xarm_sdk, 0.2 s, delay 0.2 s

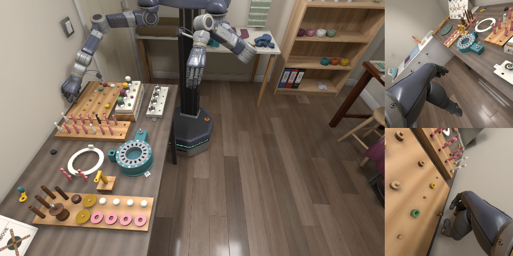R 648 -471 893, 5 -43 -90, 99 13 0, 15, tips 17 26 107, 17 68 107, 6 43 74, -10 40 66, -21 39 60. L 559 204 1097, 0 0 -100, -100 0 0, 96, tips 15 12 123, 21 -106 124, 4 -106 125, -13 -107 122, -28 -104 102. Base. Camera 1361 421 1629, -67 -18 -72, -27 96 1
right.set_servo_cartesian([647.6, -470.9, 893.5, -180.0, 25.8, 97.4])
right.set_gripper_position(133)
right.move_thumb(17.4, 25.7, 106.5)
right.move_index(17.4, 68.1, 107.4)
right.move_middle(6.5, 43.2, 73.8)
right.move_ring(-10.0, 40.1, 66.1)
right.move_little(-21.0, 39.3, 59.7)
left.set_servo_cartesian([559.4, 203.6, 1097.2, 179.9, 0.0, -90.0])
left.set_gripper_position(850)
left.move_thumb(15.1, 12.0, 123.1)
left.move_index(21.1, -105.7, 124.2)
left.move_middle(4.0, -106.2, 125.3)
left.move_ring(-12.5, -106.9, 121.5)
left.move_little(-28.1, -104.4, 102.2)
base.move(0.0, 0.0, 0.0)

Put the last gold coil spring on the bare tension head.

right.set_servo_cartesian([647.1, -469.9, 881.5, -180.0, 25.7, 97.3])
right.set_gripper_position(108)
right.move_thumb(17.4, 28.7, 105.5)
right.move_index(17.4, 66.1, 106.4)
right.move_middle(6.5, 43.6, 73.4)
right.move_ring(-10.0, 40.0, 65.7)
right.move_little(-21.2, 39.4, 59.6)
left.set_servo_cartesian([559.3, 203.7, 1097.1, 179.9, 0.0, -90.0])
base.move(0.0, 0.1, 0.0)
